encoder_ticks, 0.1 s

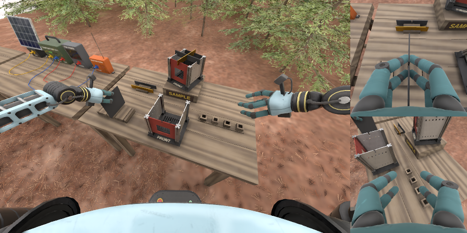R joints 61 104 -63 129 -63 39 -121, 445 -280 256, 54 54 -64, 71 -71 0, 46, tips 19 -31 131, 19 31 131, -19 31 131, -19 -30 131. L joints 90 79 -103 102 -100 32 -81, 583 352 161, 67 -23 -70, -33 -94 0, 0, tips 18 7 130, 19 -5 131, -19 -6 130, -19 6 130. Torso joints 704. Base. Camera 127 1 596, 60 0 -80, 1 -100 0
2748,3233,1326,3516,1336,2487,674,46,19,-31,131,19,31,131,-19,31,131,-19,-30,131,3071,2942,876,3213,915,2415,1127,0,18,7,130,19,-5,131,-19,-6,130,-19,6,130,704,0,0,2048

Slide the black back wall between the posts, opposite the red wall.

2747,3232,1325,3516,1335,2487,674,46,19,-32,131,19,31,131,-19,31,131,-19,-30,131,3084,2946,889,3219,927,2438,1121,0,18,-19,114,19,32,101,-19,29,102,-19,-29,102,704,0,0,2048
